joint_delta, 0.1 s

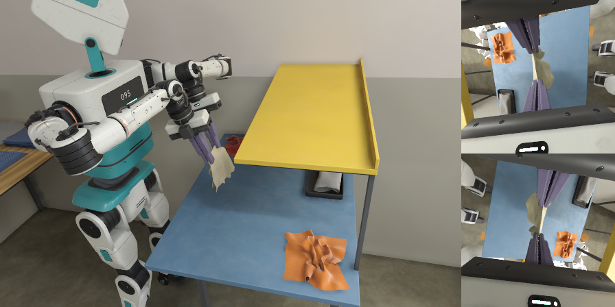R joints 100 31 -87 112 88 -81 -20, 450 -38 286, 26 20 -95, 94 19 29, 3. L joints 88 28 -73 118 77 -99 7, 432 54 286, 32 -10 -94, -94 -18 -30, 2. Torso joints 409. Base. Camera 887 -815 841, -36 77 -52, 92 37 -9

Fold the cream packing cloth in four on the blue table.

R499414489442523499544497 L473589523523545512434498 B500500500
